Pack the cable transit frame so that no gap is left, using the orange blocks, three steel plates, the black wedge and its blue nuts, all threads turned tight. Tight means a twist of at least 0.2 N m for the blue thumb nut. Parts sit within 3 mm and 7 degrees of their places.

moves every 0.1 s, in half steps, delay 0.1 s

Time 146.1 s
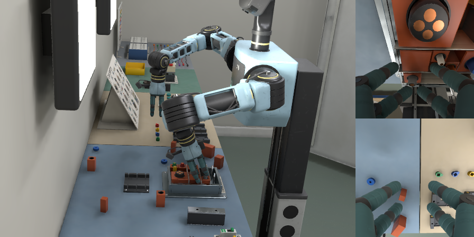C522 R488670701500600500494500600037t519473631i519527631m481527631r481473631e544598750 L534696614542591500495502600047t518531632i519468632m481485627r481515628e510613544

Lt500499499m500488502r500512502
L502496498i500502500m500497501
L500476498t500498500r500504501
L496456496t500495500i500505499m500505500r500496500
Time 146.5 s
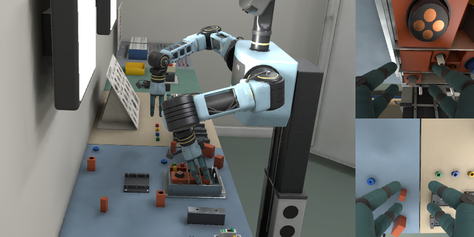C522 R488671702500600500494500600037t519473631i519527631m481527631r481473631e544598750 L534696614542591500495502600049t518532631i519467632m481468631r481530630e510613544

L479440487500490502500i500505499
L455440475500478502500t500495500i500505500m500505500r500495500
L419456457500460506500t500495500i500505500m500505500r500497500
L387478441500448506500t500499500i500501500m500501500r500501500
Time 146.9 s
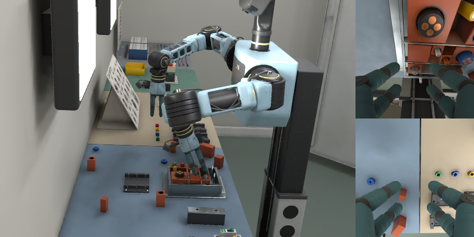C522 R488671702500600500494500600037t519473631i519527631m481527631r481473631e544598750 L529686612541591504487502599039t518527631i519472631m481472631r481526631e511608540

L366494432498438508500t500496499i500507499m500507499r500493499
L358500427498434508500t501500500i500501500m500501500r500500501
L356502429495434510500t500494499i500509498m500509498r500491498e524490463
L358502429495434510500t500501500i500500501m500499500r500501500e518492475
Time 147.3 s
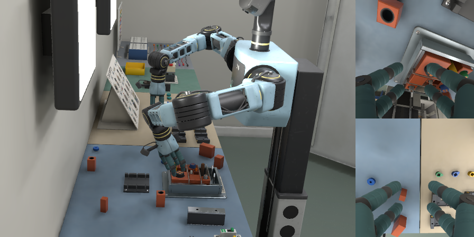C522 R488670701500600500494500600037t519473631i519527631m481527631r481473631e544598750 L506685601534593516454501589032t519524631i519476631m481477630r481523631e517605529

L356502429493434510500t500500501m500499501e509494489
L356502429493432510500t500502501i500497501r500504501e504498494
L356502429491432509500m500498501
L358504429492434507500
